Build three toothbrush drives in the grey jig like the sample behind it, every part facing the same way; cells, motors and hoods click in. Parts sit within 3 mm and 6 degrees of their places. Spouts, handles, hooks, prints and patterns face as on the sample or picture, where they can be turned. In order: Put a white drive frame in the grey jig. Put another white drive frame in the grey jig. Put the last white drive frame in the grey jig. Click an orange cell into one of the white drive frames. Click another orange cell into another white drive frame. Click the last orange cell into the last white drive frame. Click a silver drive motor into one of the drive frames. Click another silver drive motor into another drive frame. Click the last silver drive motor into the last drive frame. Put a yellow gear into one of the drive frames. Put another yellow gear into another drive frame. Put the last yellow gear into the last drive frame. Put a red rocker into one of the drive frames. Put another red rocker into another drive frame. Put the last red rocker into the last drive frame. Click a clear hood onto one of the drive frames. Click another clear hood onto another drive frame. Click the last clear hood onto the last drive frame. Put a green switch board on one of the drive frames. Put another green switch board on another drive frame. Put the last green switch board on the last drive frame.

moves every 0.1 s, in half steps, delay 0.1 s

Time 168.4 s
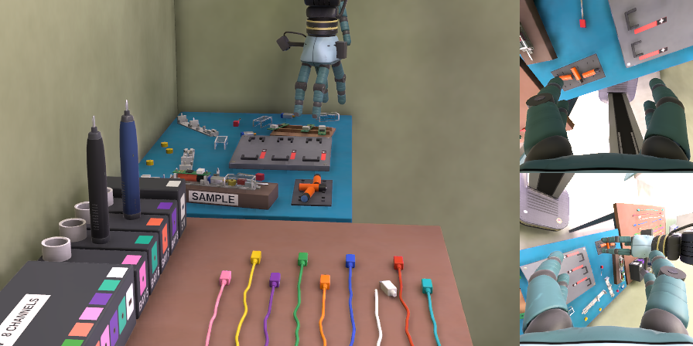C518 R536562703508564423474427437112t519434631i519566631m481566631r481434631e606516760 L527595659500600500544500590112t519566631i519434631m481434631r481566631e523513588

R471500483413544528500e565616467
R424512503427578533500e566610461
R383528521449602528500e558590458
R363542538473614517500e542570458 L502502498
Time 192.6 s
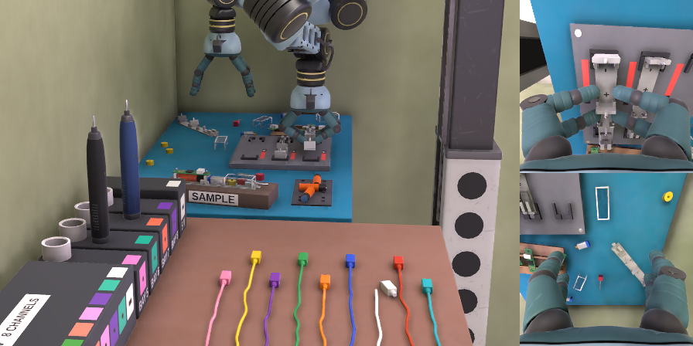C518 R476605742500600500400500509112t519434631i519566631m481566631r481434631e547560767 L525627695500600499400500508013t519514608i519485608m481485609r481514609e506546626

hold
hold
L500504500
L500502500500500500500
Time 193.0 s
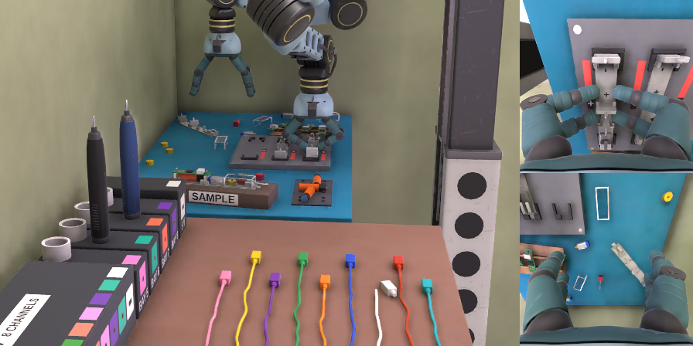C518 R476605742500600500400500509112t519434631i519566631m481566631r481434631e547560767 L526630695500600500401500510013t519514608i519485608m481485609r481514609e507547626

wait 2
L502504500
L500508500
L500510500
L500514500
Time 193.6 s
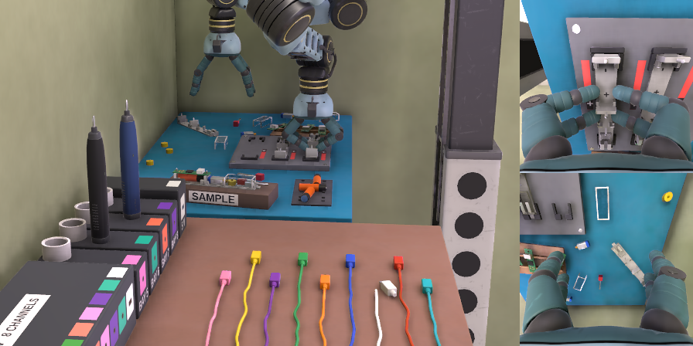C518 R476605742500600500400500509112t519434631i519566631m481566631r481434631e547560767 L525630695500600500401500510013t519514608i519485608m481485609r481514609e507547627

L502512500
hold
hold
hold
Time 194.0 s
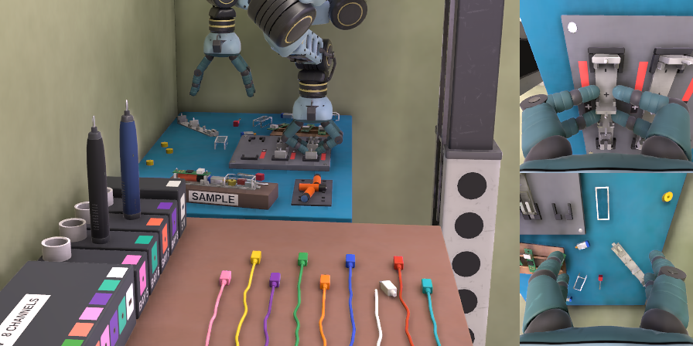C518 R476605742500600500400500509112t519434631i519566631m481566631r481434631e547560767 L525632695500600500401500510013t519514608i519485609m481485609r481514609e507548627

Lt500497499i500504498m500504498r500496498
Lt500499500i500501500m500501500r500499500
Lt500502500i500498500m500498500r500502500
Lt500505500i500496500m500496500r500505500
Lt500509500i500491500m500491500r500510500
hold
Lt500505500
hold
